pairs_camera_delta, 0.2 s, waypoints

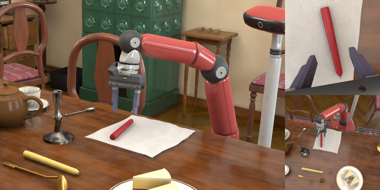R -59 48 1572, -9 98 15, -94 -13 32, 60. Camera 607, 3 -95 -31

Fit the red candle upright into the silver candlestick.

position x=-1 y=+7 z=+0 rotation rx=+0.1 ry=-0.1 rz=+0.0
